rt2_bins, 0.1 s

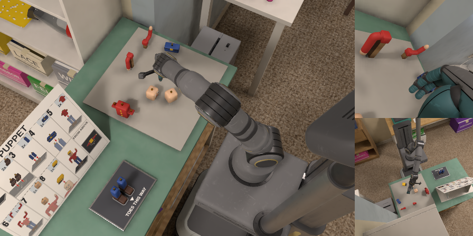R 497 -168 101, 0 0 -100, 54 -84 0, 51, tips 13 8 105, 18 71 106, 4 71 105. Base. Camera 124 475 1198, 18 -41 -89, -88 -47 3

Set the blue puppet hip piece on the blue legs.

0 132 108 125 128 128 118 95 128 128 128 128 128 128 128 128 128 128 128 128
